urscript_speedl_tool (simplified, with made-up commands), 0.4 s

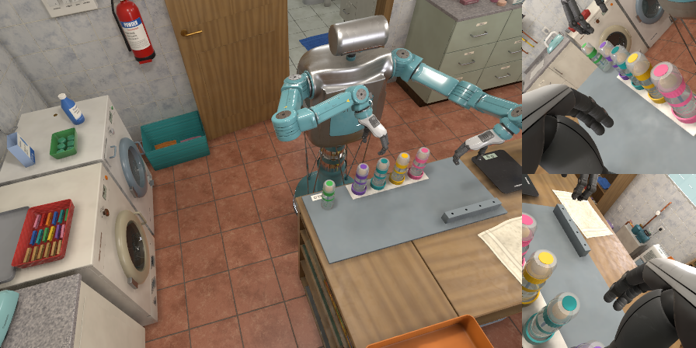R 355 948 908, 1 100 0, 62 0 -78, 67, tips 15 6 125, 21 87 126, 4 88 126. L 694 978 836, -1 100 -1, 99 1 13, 70, tips 15 -4 125, 21 -89 125, 5 -89 125. Base. Camera 2063, -7 76 64, 100 9 0

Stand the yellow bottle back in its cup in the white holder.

right: speedl(in_tool([-0.173, -0.127, -0.008, 0.00, -0.02, -0.59]), a=5)
right: rq_move(78)
right: set_thumb([0.000, 0.000, 0.000])
right: set_index([0.000, 0.000, 0.000])
right: set_middle([0.000, 0.000, 0.000])
left: speedl(in_tool([0.000, 0.000, 0.000, 0.00, 0.00, 0.00]), a=5)
left: rq_move(69)
left: set_thumb([0.000, 0.000, 0.000])
left: set_index([0.000, 0.000, 0.000])
left: set_middle([0.000, 0.000, 0.000])
set_base([0.000, 0.000, 0.000])
